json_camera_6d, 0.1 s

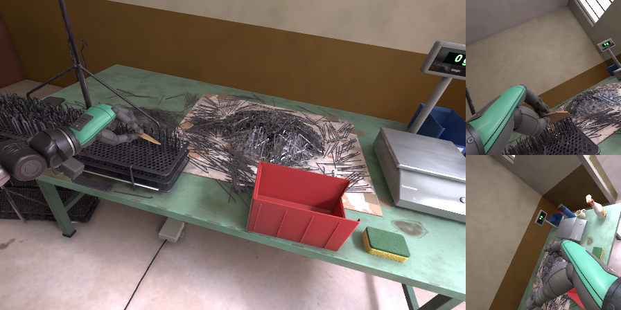R 250 -154 169, -38 -55 75, 85 12 52, 96, tips 15 -12 123, 21 106 124, 4 106 125, -13 107 122, -28 104 102. L -232 -55 590, 43 16 89, -31 95 -2, 0, tips 14 -38 123, 24 -50 125, 6 -53 125, -10 -42 56, -22 -41 51. Camera 537, 11 -79 -60
{"right": {"position": [0.250, -0.154, 0.169], "rotation": [0.371, -0.829, -0.417, 0.847, 0.119, 0.517], "gripper": 0.096, "thumb": [0.015, -0.012, 0.123], "index": [0.021, 0.106, 0.124], "middle": [0.004, 0.106, 0.125], "ring": [-0.013, 0.107, 0.122], "little": [-0.028, 0.104, 0.102]}, "left": {"position": [-0.232, -0.055, 0.590], "rotation": [0.849, 0.270, -0.454, -0.314, 0.949, -0.022], "gripper": 0.000, "thumb": [0.014, -0.038, 0.123], "index": [0.024, -0.050, 0.125], "middle": [0.006, -0.053, 0.125], "ring": [-0.010, -0.042, 0.056], "little": [-0.022, -0.041, 0.051]}}

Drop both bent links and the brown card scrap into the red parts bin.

{"right": {"position": [0.250, -0.154, 0.169], "rotation": [0.372, -0.829, -0.418, 0.847, 0.119, 0.518], "gripper": 0.096, "thumb": [0.015, -0.012, 0.123], "index": [0.021, 0.106, 0.124], "middle": [0.004, 0.106, 0.125], "ring": [-0.013, 0.107, 0.122], "little": [-0.028, 0.104, 0.102]}, "left": {"position": [-0.178, -0.047, 0.586], "rotation": [0.825, 0.246, -0.508, -0.336, 0.937, -0.092], "gripper": 0.000, "thumb": [0.017, -0.050, 0.119], "index": [0.021, -0.042, 0.122], "middle": [0.006, -0.048, 0.122], "ring": [-0.010, -0.043, 0.056], "little": [-0.021, -0.041, 0.052]}}
